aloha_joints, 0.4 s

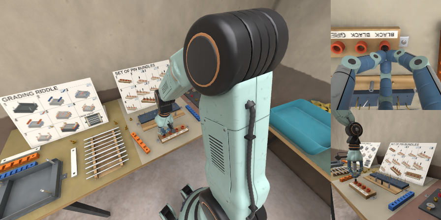R joints 13 10 124 6 38 -67, 355 -78 67, 0 3 -100, 64 76 2, 0, tips 0 -7 146, 7 3 146, -6 4 146. Torso joints 237. Base. Camera 38 160 638, 56 -44 -71, -62 -79 0
[0.227, 0.175, 2.159, 0.105, 0.655, -1.177, 0.00, 0.000, -0.007, 0.146, 0.007, 0.003, 0.146, -0.006, 0.004, 0.146, 0.237, 0.000, 0.000, 0.000]

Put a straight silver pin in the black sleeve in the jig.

[0.227, 0.178, 2.161, 0.105, 0.649, -1.179, 0.00, 0.000, -0.005, 0.145, 0.004, 0.001, 0.144, -0.003, 0.002, 0.144, 0.237, 0.000, 0.000, 0.000]
